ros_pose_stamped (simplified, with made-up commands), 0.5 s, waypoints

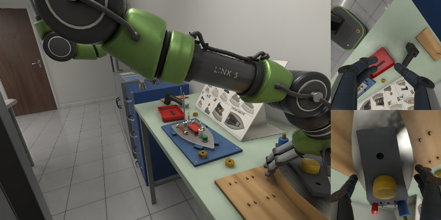R 635 -351 39, 19 24 -95, -77 64 0, 126, tips 0 -72 145, 12 71 147, -12 71 147. L 513 317 175, 0 0 -100, 78 62 0, 36, tips 0 27 145, 12 -26 146, -12 -26 147. Base. Camera 235 -558 344, 31 89 -35, 93 -35 -8
right_pose: {position: {x: 0.6349, y: -0.3510, z: 0.0393}, orientation: {x: -0.417, y: 0.896, z: 0.067, w: 0.139}}
right_gripper: {position: 0.1261}
right_thumb: {thumb_x: 0.0000, thumb_y: -0.0721, thumb_z: 0.1455}
right_index: {index_x: 0.0115, index_y: 0.0713, index_z: 0.1468}
right_middle: {middle_x: -0.0115, middle_y: 0.0714, middle_z: 0.1467}
left_pose: {position: {x: 0.5130, y: 0.3170, z: 0.1751}, orientation: {x: 0.436, y: 0.900, z: 0.000, w: 0.002}}
left_gripper: {position: 0.0359}
left_thumb: {thumb_x: 0.0000, thumb_y: 0.0270, thumb_z: 0.1453}
left_index: {index_x: 0.0115, index_y: -0.0259, index_z: 0.1465}
left_middle: {middle_x: -0.0115, middle_y: -0.0260, middle_z: 0.1465}
base: {forward: 0.0000, left: 0.0000, turn_left: 0.000}

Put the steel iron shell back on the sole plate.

right_pose: {position: {x: 0.6351, y: -0.3511, z: 0.0393}, orientation: {x: -0.417, y: 0.896, z: 0.067, w: 0.140}}
right_gripper: {position: 0.0855}
right_thumb: {thumb_x: 0.0000, thumb_y: -0.0300, thumb_z: 0.1455}
right_index: {index_x: 0.0115, index_y: 0.0369, index_z: 0.1480}
right_middle: {middle_x: -0.0115, middle_y: 0.0367, middle_z: 0.1477}
left_pose: {position: {x: 0.5132, y: 0.3168, z: 0.1751}, orientation: {x: 0.436, y: 0.900, z: 0.000, w: 0.002}}
left_thumb: {thumb_x: 0.0000, thumb_y: 0.0271, thumb_z: 0.1452}
left_index: {index_x: 0.0115, index_y: -0.0250, index_z: 0.1461}
left_middle: {middle_x: -0.0115, middle_y: -0.0258, middle_z: 0.1473}
